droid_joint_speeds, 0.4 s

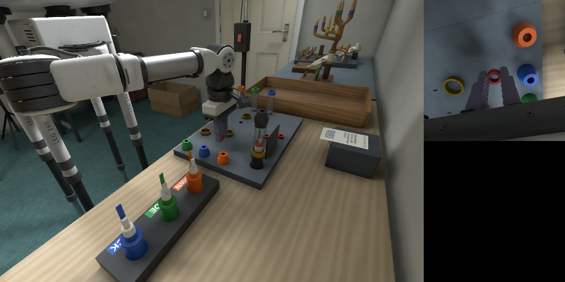R joints 44 102 -86 116 -78 88 -108, 659 118 69, 0 0 -100, 1 -100 0, 19. Torso joints 542. Camera 947 -325 387, -50 68 -54, 82 57 -4

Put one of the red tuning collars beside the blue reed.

[0.60, 0.05, 0.25, 0.15, 0.17, 0.15, -0.25, 0.87, 0.000]
